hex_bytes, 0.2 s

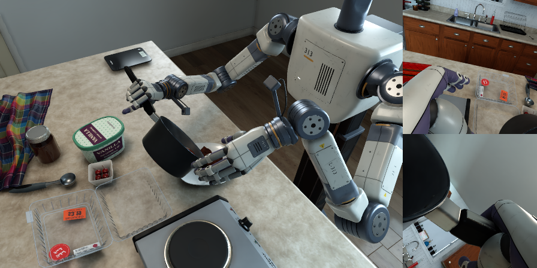R -229 561 693, -80 23 -55, 11 -85 -52, 0, tips 10 22 123, 20 36 70, 6 38 65, -9 35 61, -17 26 91. L 24 506 464, -65 65 39, 59 10 80, 96, tips 15 12 123, 21 -106 124, 4 -106 125, -13 -107 122, -28 -104 102. Base. Camera 815, 0 69 72, 100 0 0

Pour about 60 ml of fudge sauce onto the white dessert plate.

7F57FB805800800800FEE800800800800800800800800800800800800800800800800800800800800800000800800800800800800800800800800800800800800800800800800
